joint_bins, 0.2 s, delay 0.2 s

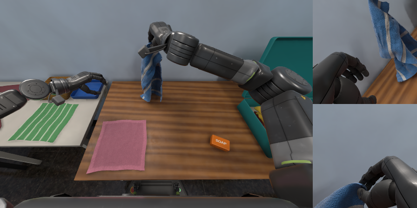R joints 91 27 -73 107 20 -64 68, 592 20 394, 66 25 -71, 66 24 71, 2, tips 17 41 123, 21 59 126, 4 58 125, -12 52 122, -28 54 109. L joints 68 82 -71 111 116 -21 -31, 496 283 224, 37 -36 -86, -68 52 -52, 40, tips 15 -19 125, 21 -74 125, 4 -74 125, -13 -75 122, -28 -77 110. Torso joints 266. Base. Head 0 48. Camera 101 2 590, 62 0 -78, 0 -100 0

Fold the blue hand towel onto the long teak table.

133 136 134 130 138 135 121 0 128 128 128 128 128 128 128 128 128 128 128 128 128 128 128 118 131 136 130 158 130 96 106 128 128 128 128 128 128 128 128 128 128 128 128 128 128 128 128 128 128 128 128 128
